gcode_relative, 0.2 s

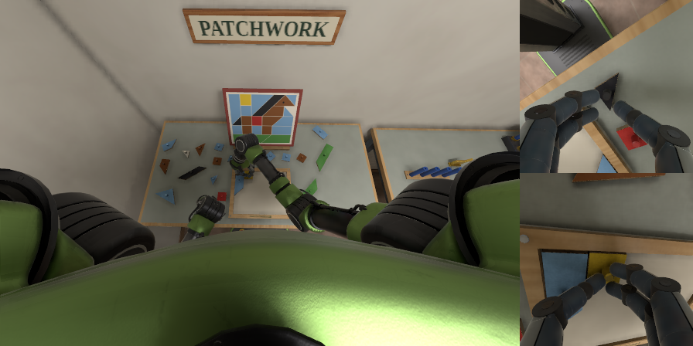R 408 50 837, -14 -25 -96, 19 -96 22, 1, tips 0 -9 145, 12 12 148, -12 6 146. L 218 194 854, -8 -9 -99, 64 76 -13, 16, tips 0 17 145, 12 -16 146, -12 -16 147. Base. Head -2 69. Camera 87 -1 1674, 36 -1 -93, -4 -100 0

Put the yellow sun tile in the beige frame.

T1 G91 G1 X-0.3 Y-0.2 Z-0.6 A0.0 B0.0 C0.0 S0.0
T1 M100 (thumb) 0.0 -1.6 0.5
T1 M100 (index) 0.0 3.1 1.7
